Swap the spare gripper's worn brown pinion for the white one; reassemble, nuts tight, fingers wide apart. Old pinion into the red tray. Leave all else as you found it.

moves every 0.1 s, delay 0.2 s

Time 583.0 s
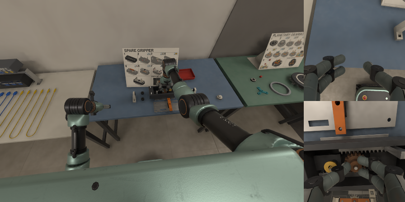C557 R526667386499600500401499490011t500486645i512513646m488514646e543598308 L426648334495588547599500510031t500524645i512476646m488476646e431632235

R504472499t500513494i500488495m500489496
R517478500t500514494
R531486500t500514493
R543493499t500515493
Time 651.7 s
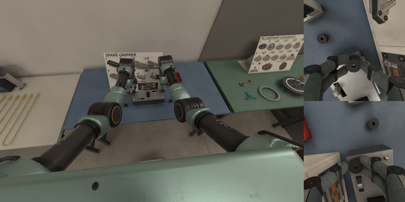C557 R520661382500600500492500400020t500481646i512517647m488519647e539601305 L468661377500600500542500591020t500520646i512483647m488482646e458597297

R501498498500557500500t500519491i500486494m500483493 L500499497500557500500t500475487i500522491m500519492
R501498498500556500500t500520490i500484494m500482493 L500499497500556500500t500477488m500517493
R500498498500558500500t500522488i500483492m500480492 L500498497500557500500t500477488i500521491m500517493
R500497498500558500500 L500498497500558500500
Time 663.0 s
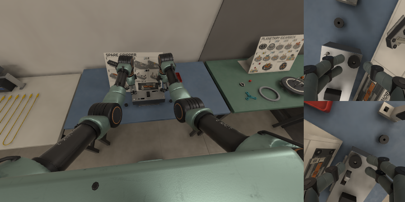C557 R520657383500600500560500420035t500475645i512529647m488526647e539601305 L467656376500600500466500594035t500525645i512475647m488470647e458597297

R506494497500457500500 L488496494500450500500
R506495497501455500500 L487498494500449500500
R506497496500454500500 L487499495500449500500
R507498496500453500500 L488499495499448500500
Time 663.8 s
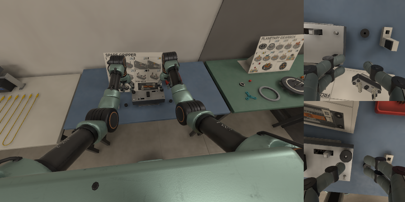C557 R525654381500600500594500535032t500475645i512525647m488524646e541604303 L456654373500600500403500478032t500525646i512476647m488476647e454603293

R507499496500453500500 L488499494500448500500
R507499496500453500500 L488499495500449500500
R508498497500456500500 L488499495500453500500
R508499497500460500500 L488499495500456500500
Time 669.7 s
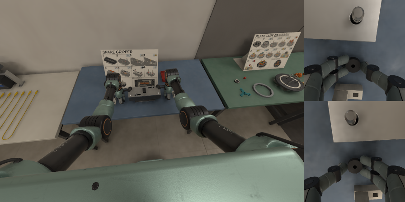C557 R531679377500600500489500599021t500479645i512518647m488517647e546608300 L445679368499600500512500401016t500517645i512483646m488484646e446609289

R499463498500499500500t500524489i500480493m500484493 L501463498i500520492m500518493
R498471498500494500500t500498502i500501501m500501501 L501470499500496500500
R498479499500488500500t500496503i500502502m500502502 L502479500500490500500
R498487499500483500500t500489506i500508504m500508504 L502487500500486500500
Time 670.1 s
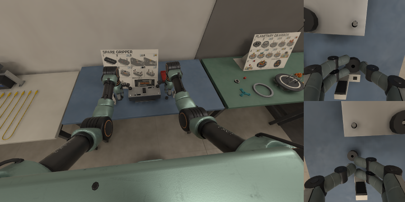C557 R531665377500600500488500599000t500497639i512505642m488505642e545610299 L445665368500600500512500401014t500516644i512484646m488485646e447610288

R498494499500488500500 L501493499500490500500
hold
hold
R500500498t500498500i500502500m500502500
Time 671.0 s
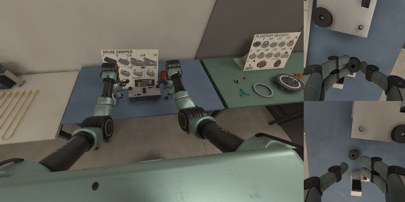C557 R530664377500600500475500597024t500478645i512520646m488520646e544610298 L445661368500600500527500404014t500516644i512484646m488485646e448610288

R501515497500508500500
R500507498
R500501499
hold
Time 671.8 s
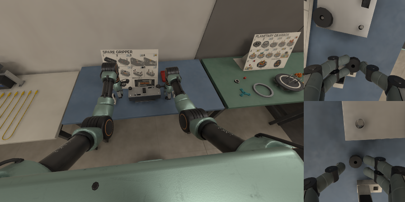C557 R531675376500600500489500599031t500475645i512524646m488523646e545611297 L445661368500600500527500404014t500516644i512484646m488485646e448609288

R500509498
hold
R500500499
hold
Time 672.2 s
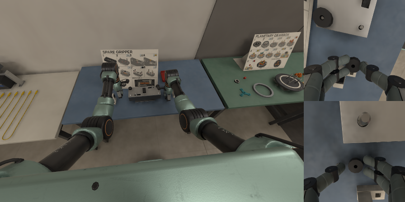C557 R531680376500600500488500599031t500475645i512524646m488523646e546610298 L445661368500600500527500404015t500516644i512484646m488485646e448609288

hold
Rt500503500i500496500m500496500
R500499499500501500500t500510500
Ri500495500m500496500
Rt500504500i500495500m500496500
Rt500499500i500495500m500501500
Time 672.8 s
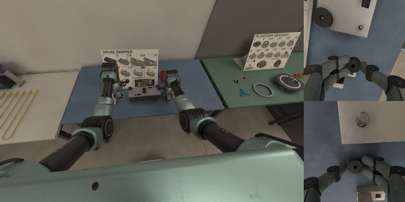C557 R531680376500600500489500599023t500481645i512521646m488521646e545610298 L445661368500600500527500404015t500516644i512484646m488485646e448609288

R500497498t500505498i500497499m500497499 L500499499500498500500
R500486498t500516494i500491497m500490497 L501496499500492500500
R500474498t500525489i500486494m500482494 L501492499500485500500
R500465499t500525487i500483492m500479492 L503490499501479500500
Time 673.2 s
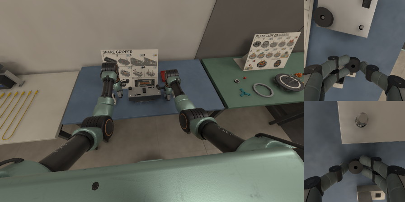C557 R531679376500600500489500599019t500483645i512517646m488520646e545610298 L445661368500600500529500404015t500516644i512484646m488485646e448609288

R500463498500499500500t500524488i500481492m500478491 L504491499501475500500
R499470499500495500500 L506493499500470500500
R498480499500488500500m500477491 L507494500500465500500
R497486500500478499500 L508495501500463500500
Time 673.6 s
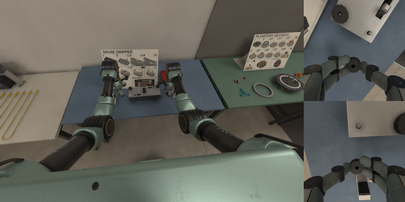C557 R531665376500600501488499599015t500486644i512517646m488520646e545611297 L447657368499600501559501419015t500516644i512484646m488485646e449609288

R496488499499469499500 L507496501500464500500
R495489499499457500500 L507497500500463500500
R493490499500448500500 L508497499500462500500
R492492499500444500500 L509498500501463500500
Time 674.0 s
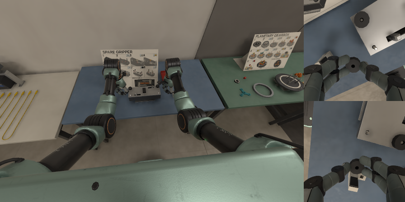C557 R529659376500600500451500587015t500486644i512517646m488520646e543610297 L450656369499600500592501462015t500516644i512484646m488485646e451608289

R491493499500443500500 L509498500501463500500
R490494499500442500500 L508499500500462500500
R489496499500443499500 L508499500500463500500
R489497500500442499500 L508499500500463500500
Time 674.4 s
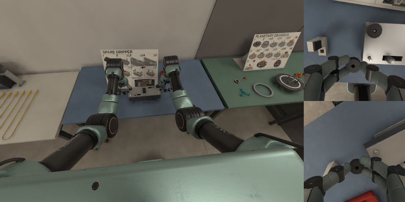C557 R525656376500600500403500523015t500486644i512517646m488520646e541609298 L454655369499600500599501517015t500516644i512484646m488485646e453607290

R489498499500444500500 L508499500501463499500
R489499499500443500500 L509498501501462500500
R489499499500442500500 L509499500500463500500
R489499499500446500500 L508499500500468500500
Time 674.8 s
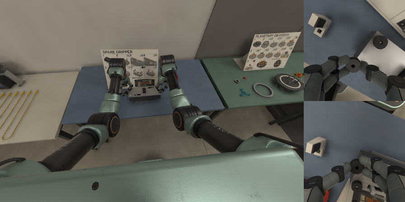C557 R521655376500600500419500441015t500486644i512517646m488520646e538607298 L457656370500600500574500567015t500516644i512484646m488485646e455606290

R489499499500450500500 L508500500500472500500
R490501499500459500500 L507501500500477500500
R491503499501469500500 L505503500500481500500
R495502499501483500500 L503502499500489500500
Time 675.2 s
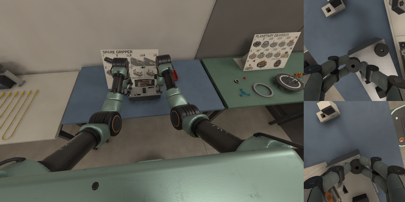C557 R516656376500600500484500401015t500486644i512517646m488520646e535605299 L461656371500600500536500593015t500516644i512484646m488485646e457605291

R498500499500494500500
hold
hold
R502501499 L500501499
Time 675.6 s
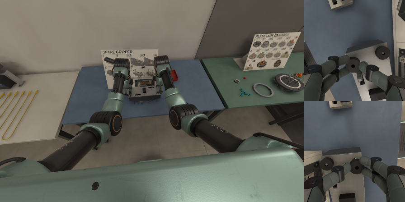C557 R514657377500600500506500400015t500486644i512517646m488520646e534605299 L462657371500600500523500597014t500516644i512484646m488485646e457604291

R502503500 L500504499
R501505500 L500505499
R501505500 L500505499
R500505499 L500505499501500500500
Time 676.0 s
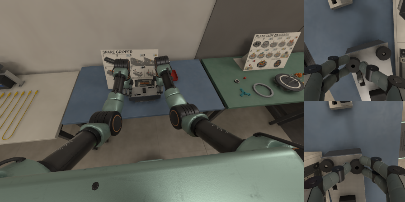C557 R514658377500600500505500400015t500486644i512517646m488520646e535605299 L462658371500600500523500597014t500516644i512484646m488485646e457604291

R500505499 L500505499501501499500t500478490i500521491
R501503499500503500500 L500502499501504500500
R501501499500510500500 L500500499500511500500
R502499498500529500500 L500499499500529500500
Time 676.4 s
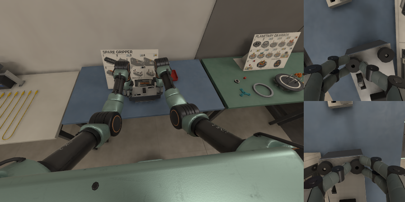C557 R514661377500600500505500400015t500486645i512516646m488519646e535605300 L462661371500600500525500597015t500517645i512485646m488485646e457605291

R502499498500547500500 L500499499501547500500
R502500498500556500500 L501499499501555500500
R502499497500556500500 L501499498500556500500
R502499497500557500500 L500499498500558500500
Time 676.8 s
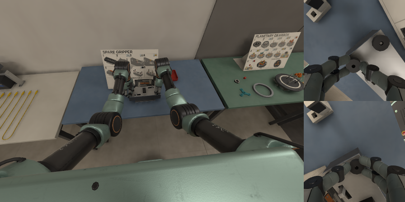C557 R515661377500600500456500410015t500486645i512516646m488519646e535605300 L462661371500600500569500573015t500517645i512485646m488485646e457605291

R501500497500557500500 L500499498501557500500
R501499496500558500500 L500499498501558500500
R500499496500557500500 L500499498500557500500t500476489i500519492
R500499497500557499500 L500499498500557500500
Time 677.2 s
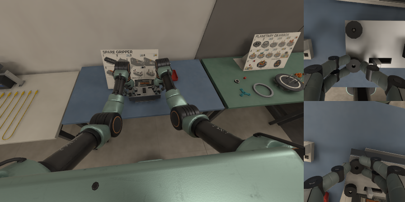C557 R515661376499600500403499475015t500486645i512516646m488519646e536606299 L462661370500600501600500496015t500517645i512485646m488486645e457606290

R500499497500557499500 L500499498500557500500
R499499497500558500500 L500499498500558500500
R499499497500557500500 L500499498500556500500
R499499498500556500500 L499499498500556500500
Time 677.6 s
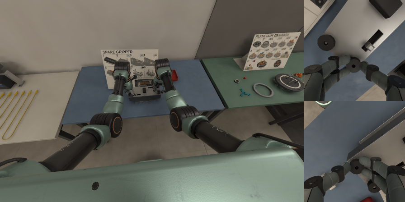C557 R515661375500600500418500557015t500486645i512516646m488519646e535606298 L462661370500600500562500422015t500517645i512485646m488486646e458606290

R498499498500557500500 L499499498500558500500
R498499499500557500500 L499499499500557500500
R499499499500558500500 L499499499500558500500
R499499500500557500500 L499499499500557500500
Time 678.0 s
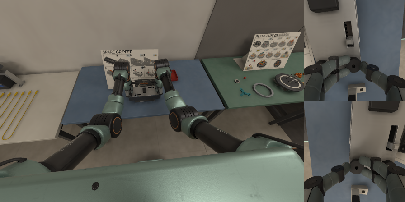C557 R514661375500600500488500599015t500486645i512516646m488519646e534606297 L462661370500600501482501402015t500517645i512485646m488486646e457606290

R499499500500558500500 L500499499500557500500
R499499500500558501500 L500499499500558501500
R500499501500557501500 L500499499500558501500
R500499501500557500500 L500499499500557500500
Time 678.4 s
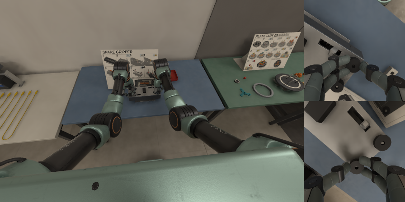C557 R513661375500600500567500574015t500486645i512516646m488519646e534606298 L461661370501600500414501448015t500517645i512485646m488486646e457606290

R500499501500558500500 L500499499500557500500
R501499501500557500500 L500499499500557500500
R501499501500556500500 L500499499500557500500
R502499500501558500500 L500499499501558500500
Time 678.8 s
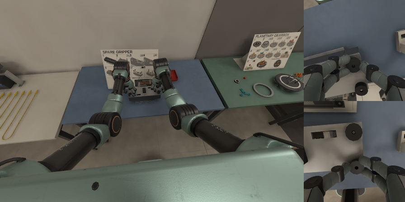C557 R513661376500600500600500498015t500486645i512516646m488519646e534605299 L461661371501600500405501530015t500517645i512485646m488486646e457605290

R502498500501558500500 L500499499501557501500
R502499500500556500500 L500499499501556501500
R502499500500540500500 L500499499500541500500
R501498499501518500500 L500499499500518500500
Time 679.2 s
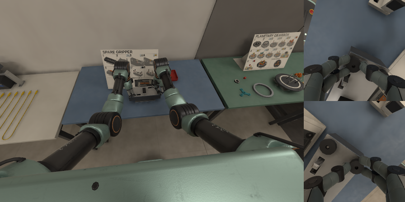C557 R513661377500600500565500424015t500486645i512516646m488519646e534604300 L462661371500600500460500592015t500517645i512485646m488486646e457605291

hold
hold
R500497498500496500500t500521490i500485494m500480492 L499497499501497500500t500478490i500518492m500515494
R500495497500490500500t500510496i500493498m500491497 L499495499501490500500t500490496i500508497m500507498
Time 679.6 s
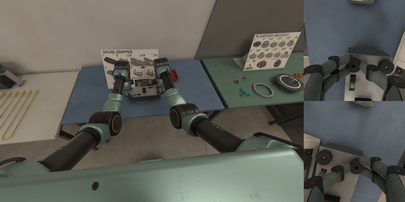C557 R514661377500600500543500410015t500486645i512516646m488519646e535604300 L462661371500600500485500599015t500517645i512485646m488486646e457605291

R500493496500472500500t500500499i500501500m500501500 L499492499500472500500t500501500i500499500m500499500
R500491496500453500500t500499500i500502500m500502500 L499490499500453500500t500502500i500498500m500499500
R499490496500444500500t500498499i500503500m500503500 L499490498501444500500t500503500i500497500m500498500
R499495496500443500500i500503500m500503500 L500494498501442500500t500503500m500499499
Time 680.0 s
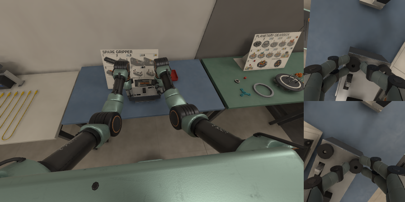C557 R514660376500600500567500426019t500483646i512517646m488520646e535605298 L462660370500600499458501591018t500518645i512483646m488483647e457605290

R500499498500442500500t500495500m500501500 L500499498500442500500i500497500m500497500
R501500499500443500500i500502500 L500499499500443500500t500502500m500497500
R501500499500442500500 L500499499500442500500i500498500
R501499497500442500500 L500499498500442500500m500498500
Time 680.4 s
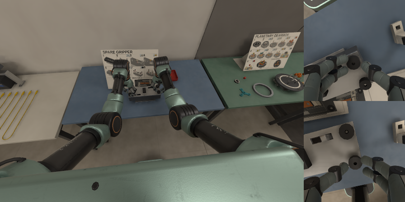C557 R513658376500600500600500502024t500480645i512520646m488522646e534605299 L461658371500600501404500528023t500521645i512481646m488481646e457605291

R501498497500444500500t500499500i500501500 L500498497500444499500
R500499498500444500500 L501498497500444499500i500499500
R501499498500442500500 L500499497499442500500
R501499499500443500500 L501500498499443500500
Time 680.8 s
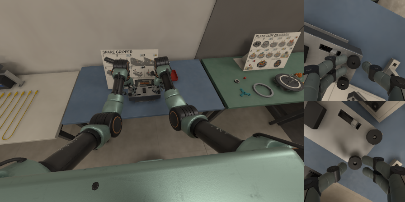C557 R514658376500600500564500577026t500478645i512521646m488522646e534606298 L461658370500600501416501445026t500522645i512479646m488479646e457606290

R501499499500443500500 L501499499500444500500
R501499499500442500500 L501499499501442500500
R501499499500443500500 L501499498500442500500
R501499499500443500500 L501499498500443500500
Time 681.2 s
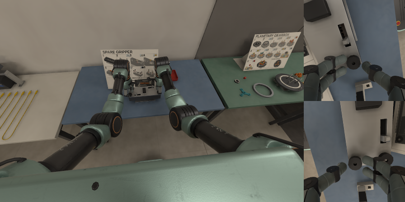C557 R514658376500600500484500599027t500478645i512521646m488522646e534606298 L462658370500600500486500401026t500522645i512478646m488479646e457606290

R501498499500444500500 L501498499500444500500
R501499499500443500500 L501499500500443500500
R501499500500442500500 L501499500500442500500
R500499500500442500500 L500499500501442500500
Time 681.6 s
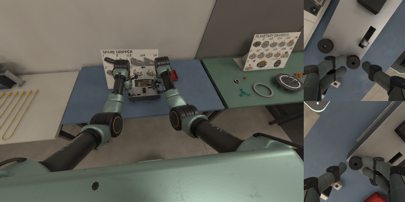C557 R514658376500600500415500553027t500478645i512521646m488522646e535606298 L462658370500600500565500424026t500522645i512478646m488479646e458606290

R500499500500443500500 L500499499501443500500
R500500499500443500500 L500500499500443500500
R500501499501442500500 L500501500500442499500
R499503499501442500500 L500503500500442500500
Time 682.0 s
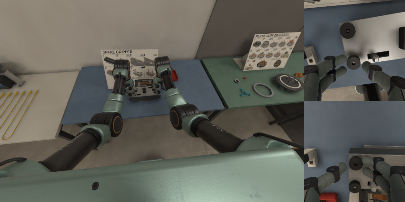C557 R515658376500600500404500471027t500478645i512521646m488522646e535605299 L462658370500600500600500500026t500522645i512478646m488479646e458605290

R499504499500444500500 L499504499500444500500
R499503499500443500500 L499503499500443500500
R499502499500443500500 L499502499500443500500
R499501499500459500500 L500500499500460500500
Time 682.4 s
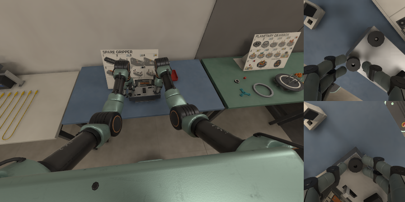C557 R514660376500600500460500409027t500478645i512521646m488522646e535605299 L462660371500600500565500576026t500522645i512478646m488479646e457605291

R500499499500483500500 L500499499500483500500
hold
hold
Ri500499500m500499500 L500499499500501500500t500499500i500501500
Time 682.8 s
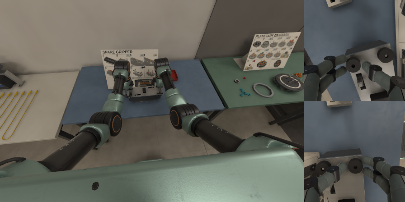C557 R514660376500600500506500400027t500478645i512521646m488522646e535605299 L462661371500600500524500597026t500522645i512478646m488479646e457605291

R500499499500502500500t500504500i500496500m500496500 L500499499500502500500t500495500i500504500m500504500
R500499499500505500500 L500499498500505500500
R500499499501510500500i500496500m500496500 L500499498501510500500t500495500i500504500
R501499498501528500500t500504500i500496500m500499500 L501499498501528500500t500501500i500504500m500504500
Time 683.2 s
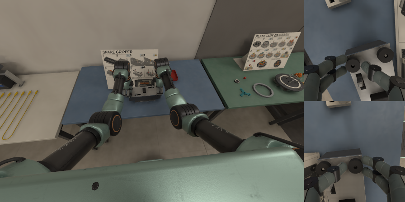C557 R514661377500600500504500400023t500479645i512519646m488520646e535605299 L462661371500600500526500597022t500520645i512480646m488480646e457605291

R501499498500546500500t500503499i500498499m500496499 L501499498500546500500t500497499i500502500m500501500
R501499498500555500500t500513495i500491497m500489496 L500499498500555500500t500487495i500509497m500508497
R501499498500556500500t500522490i500485494m500482493 L500499499500556500500t500477489i500516493m500514494
R500498498500557500500t500521490i500484494m500482493 L500499498500557500500t500474487i500519492m500518493
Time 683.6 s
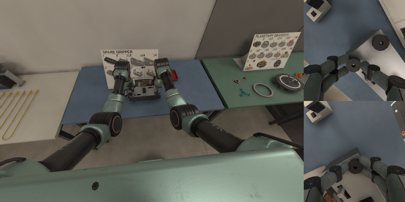C557 R514661377500600500455500410019t500482645i512517646m488519647e535605299 L462661371500600500569500573019t500519645i512482647m488483646e457605291

R500498498500557500500t500522488i500483493m500481492 L500498498501558500500m500517493
R500498498500557500500 L499498498501557500500i500519492m500518493
R500498498500558500500t500522489 L499498498501557500500
R500498498500558500500 L499498498500558500500
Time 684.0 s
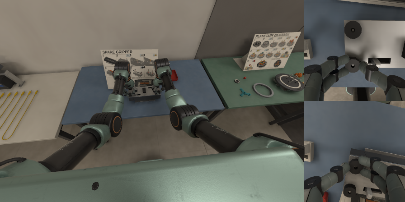C557 R514661376500600500404500474015t500484644i512515646m488517646e535606299 L462661370500600500600500496015t500516644i512483646m488484646e457606290

R500498499500556500500 L499498499500557500500
R500498499500557500500 L499498499500557500500
R500498499501557500500 L499498499501556500500
R500498499501558500500 L499498499501558500500
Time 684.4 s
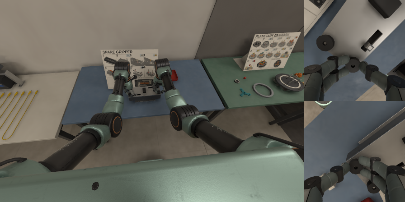C557 R514661376500600499417500556015t500484644i512515646m488517646e535606299 L462661370500600500563500422015t500516645i512484646m488484646e457606290

R500498499500557500500 L499498499500557500500
R500498499500557500500 L499498499500557500500
R500498500500556500500 L499498500500556500500
R500498500500557500500 L500498500500557500500
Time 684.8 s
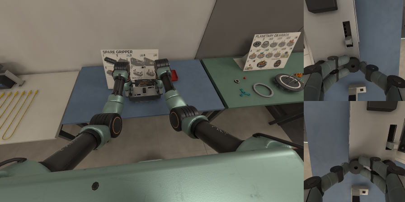C557 R514661375499600500488500599015t500484644i512515646m488517646e535606298 L462661370500600500482500402015t500516645i512484646m488484646e457606290

R501498500500558500500 L500498500501558501500
R501498500500557500500 L500498500501557500500
R501498499500557500500 L500498500500556500500
R501498499500558500500 L500498500500558501500
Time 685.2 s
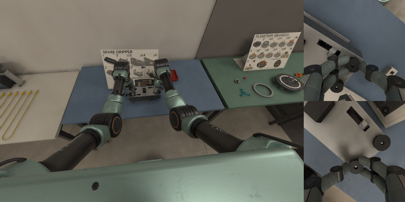C557 R513661376500600500567500575015t500484644i512515646m488517646e535606298 L461661370500600501414501448015t500516644i512484646m488484646e457606290

R501498499500556500500 L501498499500557501500
R501498499500558500500 L501498499500558500500
R502498499500557500500 L501498499500556500500
R502498499500556500500 L501498499501556500500
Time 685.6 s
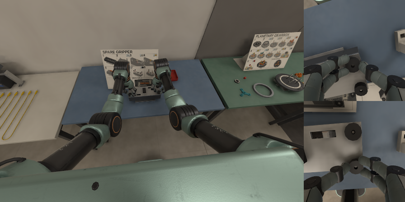C557 R513661376500600500600500498015t500484644i512515646m488517646e534605298 L461661370500600500405500532015t500516644i512484646m488484646e457606290

R502498498500557500500 L501498499501557500500t500479490i500517493m500516494
R501498498500556500500 L501498498500557500500t500476488i500519492m500518493
R501498498500540500500 L501498498500540501500
R501498498500517500500 L500498498501517500500t500479490i500517493m500516494
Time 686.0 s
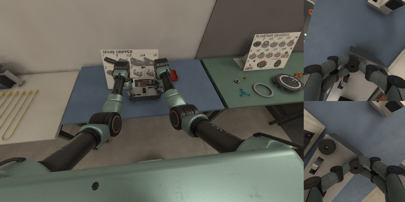C557 R514661376500600500564500423015t500484644i512515646m488517646e535605299 L462661371501600500461500592015t500516644i512484646m488484646e457605290

Lt500482492i500515494m500513495
L500498498500500500500t500484493i500513495m500512496
Lt500481492i500515494m500514495
Lt500483493i500513495m500512496
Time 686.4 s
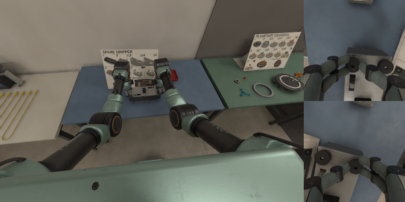C557 R514661376500600500543500410015t500484644i512515646m488517646e535605299 L462661371501600500486500599015t500516645i512484646m488484646e457605290

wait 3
L499498498
hold
Lt500482492i500514495m500513495
Lt500480491i500516494m500515494
Lt500477489i500518493m500517493
R500497498t500514494i500489496m500488496 L499497498500499500500t500484494i500512496m500511496
R500496498500497500500t500503499i500497499m500497499 L499496498500496500500t500496499i500503499m500503499
R500494498500487500500t500499500i500501500m500501500 L499494497500487500500t500501500i500499500m500499500
